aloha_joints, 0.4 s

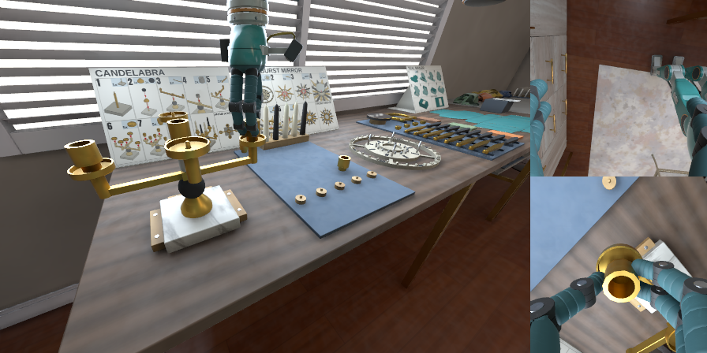R joints 79 62 -56 97 86 -95 -83, 500 -233 177, 0 1 -100, -69 72 0, 21, tips 0 -19 144, 12 20 146, -12 19 146. L joints 88 137 -54 120 -55 102 -77, 221 468 396, 0 0 -100, 0 -100 0, 126, tips 0 75 145, 12 -74 147, -12 -74 147. Torso joints 464. Base. Head -34 30. Camera 182 -51 276, 72 -48 -50, -56 -83 0
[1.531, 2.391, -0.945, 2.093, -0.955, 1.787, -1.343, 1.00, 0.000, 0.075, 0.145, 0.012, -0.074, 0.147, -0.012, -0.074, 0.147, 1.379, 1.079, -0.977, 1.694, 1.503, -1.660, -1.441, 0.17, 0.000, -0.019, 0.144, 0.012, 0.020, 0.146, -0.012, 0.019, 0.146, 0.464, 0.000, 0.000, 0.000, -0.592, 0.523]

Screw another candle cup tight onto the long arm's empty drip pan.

[1.530, 2.391, -0.946, 2.092, -0.956, 1.787, -1.343, 1.00, 0.000, 0.075, 0.145, 0.012, -0.074, 0.147, -0.012, -0.074, 0.147, 1.354, 1.070, -0.940, 1.696, 1.481, -1.681, -0.547, 0.05, 0.000, 0.009, 0.130, 0.012, -0.004, 0.136, -0.012, -0.004, 0.137, 0.464, 0.000, 0.000, 0.000, -0.592, 0.523]
